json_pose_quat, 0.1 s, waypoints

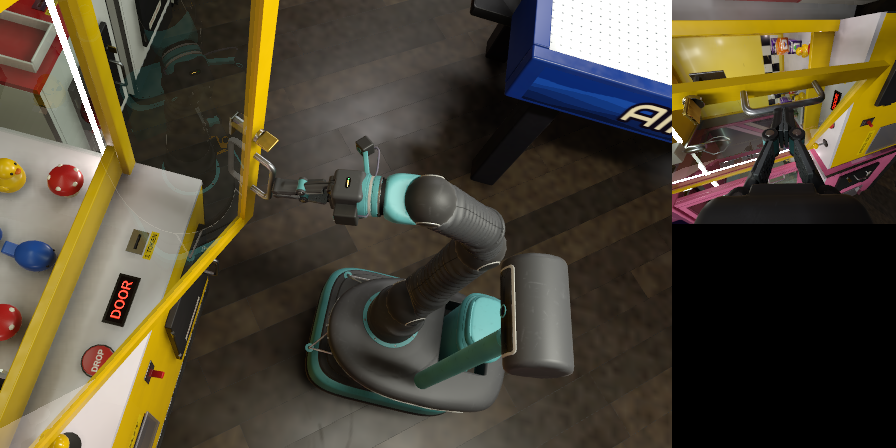R 452 98 1164, 95 4 -30, -30 -1 -95, 0. Camera 429 526 2012, -8 -42 -91, -96 -20 17
{"arm": {"position": [0.452, 0.098, 1.164], "rotation": [0.428, -0.579, 0.559, -0.410], "gripper": 0.000}}

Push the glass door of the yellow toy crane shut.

{"arm": {"position": [0.577, 0.047, 1.162], "rotation": [0.471, -0.536, 0.527, -0.462]}}
